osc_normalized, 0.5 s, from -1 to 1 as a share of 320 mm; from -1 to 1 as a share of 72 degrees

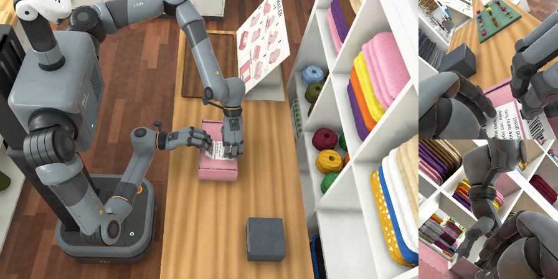R 474 -13 921, 86 -7 -50, 50 -4 86, 14, tips 17 33 123, 25 64 125, 6 63 124, -14 64 121. L 550 -23 906, -4 -4 -100, -20 98 -3, 28, tips 17 -24 124, 25 -68 125, 6 -68 125, -14 -68 121. Base. Camera 439 -703 1991, 4 55 -83, 100 1 5

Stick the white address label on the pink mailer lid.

[-0.021, 0.000, -0.001, 0.000, 0.005, -0.002, 0.64, 0.000, -0.008, 0.003, 0.000, 0.000, 0.000, 0.000, 0.000, 0.000, 0.000, 0.000, 0.000, 0.000, 0.000, 0.000, 0.000, 0.000, 0.000, 0.50, 0.000, -0.004, -0.003, 0.000, 0.000, 0.000, 0.000, 0.003, 0.000, 0.000, 0.000, 0.000, 0.000, 0.000, 0.000]
